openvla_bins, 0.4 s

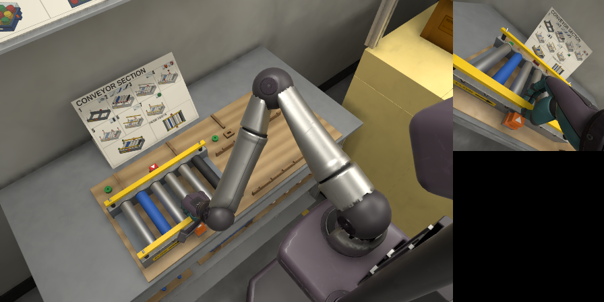R -108 211 1075, -3 53 85, -63 -67 40, 13, tips 15 32 124, 24 61 125, 6 61 125, -10 43 56, -22 42 51. Base. Camera 1130, -1 -56 -83

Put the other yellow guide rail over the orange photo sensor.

128 128 128 128 128 128 69 128 119 129 129 137 129 128 136 129 128 127 130 128 127 131 128 128 128
